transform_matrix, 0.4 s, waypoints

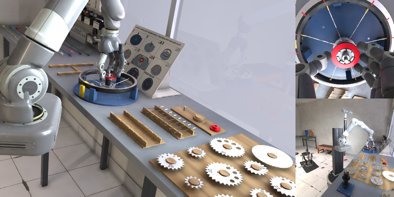R 341 489 98, 4 5 -100, 65 76 6, 67, tips 0 -44 176, 30 35 177, 0 46 178, -30 36 177. Base. Camera 232 -864 552, 21 90 -38, 98 -16 15
matrix: -0.760 0.649 0.039 0.341 0.650 0.758 0.051 0.489 0.004 0.064 -0.998 0.098; gripper: 0.067; thumb: 0.000 -0.044 0.176; index: 0.030 0.035 0.177; middle: 0.000 0.046 0.178; ring: -0.030 0.036 0.177
base: 0.000 0.000 0.000

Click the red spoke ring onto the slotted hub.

matrix: -0.760 0.649 0.036 0.341 0.650 0.759 0.046 0.489 0.003 0.058 -0.998 0.069; gripper: 0.052; thumb: 0.000 -0.037 0.175; middle: 0.000 0.034 0.177
